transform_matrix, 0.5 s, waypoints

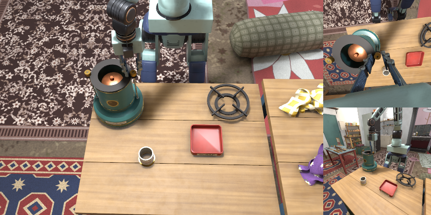R 362 -147 268, 0 0 -100, -16 99 0, 33. Base. Camera 1042 11 1134, -51 -4 -86, -4 100 -3
matrix: -0.987 -0.162 -0.005 0.362 -0.162 0.987 -0.001 -0.147 0.005 0.000 -1.000 0.268; gripper: 0.033
base: 0.000 0.000 0.000

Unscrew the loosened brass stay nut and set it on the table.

matrix: -0.877 0.480 -0.004 0.362 0.480 0.877 0.003 -0.147 0.005 0.001 -1.000 0.268
